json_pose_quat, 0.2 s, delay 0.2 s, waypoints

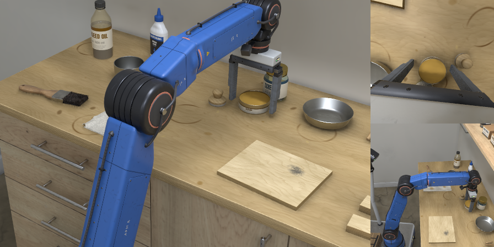R 944 8 26, -1 0 -100, -15 99 0, 122. Camera -310 -912 895, 62 59 -52, 69 -72 2
{"arm": {"position": [0.944, 0.008, 0.026], "rotation": [0.005, 0.073, -0.997, 0.002], "gripper": 0.122}}

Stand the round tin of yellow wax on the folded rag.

{"arm": {"position": [0.962, 0.016, 0.026], "rotation": [0.006, 0.071, -0.997, 0.002], "gripper": 0.121}}
